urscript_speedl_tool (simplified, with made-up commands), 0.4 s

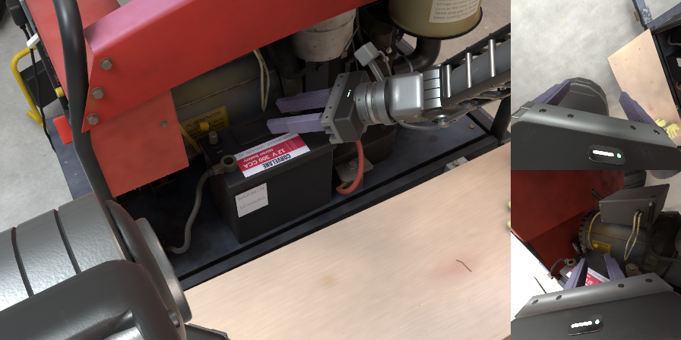R -6 663 666, -87 40 30, 33 0 95, 39. L -75 429 80, 0 100 0, 31 0 95, 110. Camera 903, -6 77 64, 100 7 0

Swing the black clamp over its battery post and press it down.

right: speedl(in_tool([0.010, -0.136, 0.064, 0.30, -0.04, -0.13]), a=5)
right: rq_move(165)
left: speedl(in_tool([0.000, 0.000, 0.000, 0.00, 0.00, 0.00]), a=5)
left: rq_move(0)
